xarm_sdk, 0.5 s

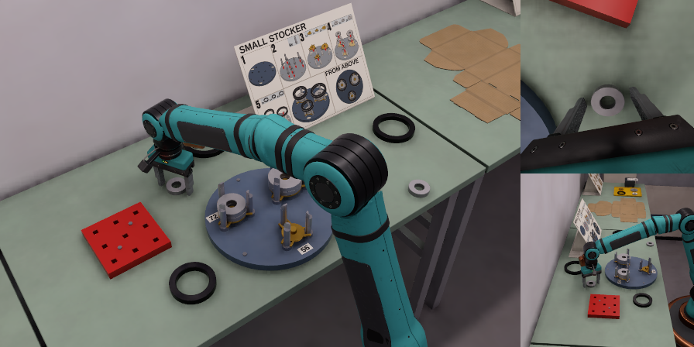R 686 407 815, 0 0 -100, 63 78 0, 78. Camera -428 429 1899, 70 -16 -69, -24 -97 -2
arm.set_servo_cartesian([686.4, 407.3, 814.9, -180.0, 0.0, 140.9])
arm.set_gripper_position(601)

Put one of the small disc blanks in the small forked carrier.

arm.set_servo_cartesian([686.6, 407.8, 814.8, -179.9, 0.0, 140.9])
arm.set_gripper_position(350)
